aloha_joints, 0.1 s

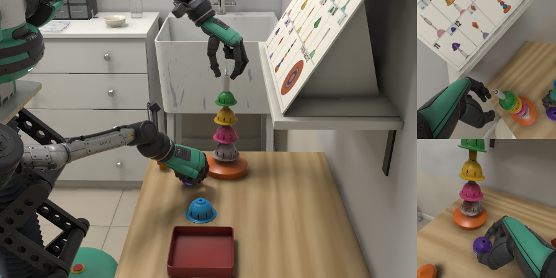R joints 44 46 -68 103 27 -42 75, 503 -72 26, 0 44 -90, 100 -1 0, 21, tips 15 21 124, 15 70 125, 7 45 62, -10 42 56, -22 41 51. L joints 108 33 -101 94 69 -60 54, 587 45 262, 1 0 -100, -96 26 -1, 26, tips 15 -26 125, 23 -67 125, 6 -67 125, -10 -40 66, -22 -39 59. Torso joints 258. Base. Camera 590 -1102 653, -4 89 -45, 100 4 -1
[1.884, 0.571, -1.768, 1.643, 1.212, -1.043, 0.946, 0.27, 0.015, -0.026, 0.125, 0.023, -0.067, 0.125, 0.006, -0.067, 0.125, -0.010, -0.040, 0.066, -0.022, -0.039, 0.059, 0.764, 0.804, -1.181, 1.800, 0.480, -0.726, 1.312, 0.22, 0.015, 0.021, 0.124, 0.015, 0.070, 0.125, 0.007, 0.045, 0.062, -0.010, 0.042, 0.056, -0.022, 0.041, 0.051, 0.258, 0.000, 0.000, 0.000]

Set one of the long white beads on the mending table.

[1.868, 0.506, -1.761, 1.609, 1.190, -1.051, 0.985, 0.27, 0.015, -0.026, 0.125, 0.023, -0.068, 0.126, 0.006, -0.068, 0.126, -0.010, -0.041, 0.066, -0.021, -0.039, 0.060, 0.764, 0.804, -1.181, 1.801, 0.480, -0.727, 1.312, 0.06, 0.016, 0.033, 0.122, 0.016, 0.058, 0.123, 0.007, 0.045, 0.062, -0.011, 0.042, 0.056, -0.021, 0.041, 0.052, 0.258, 0.000, 0.000, 0.000]
